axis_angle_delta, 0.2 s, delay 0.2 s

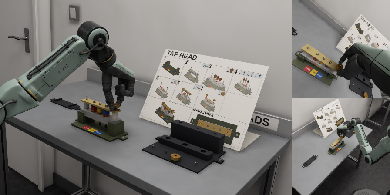R 592 -81 117, 0 1 -100, 99 11 0, 9, tips 14 37 149, 24 77 150, 8 54 84, -14 49 75. Camera -70 -858 453, 69 66 -29, 71 -71 6

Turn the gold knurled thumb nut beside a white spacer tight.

position: 0.0 0.0 0.1; gripper: 1.6; thumb: 0.5 -0.5 -0.1; index: -0.3 0.5 -0.1; middle: 0.0 0.0 -0.1; ring: 0.0 0.0 0.0
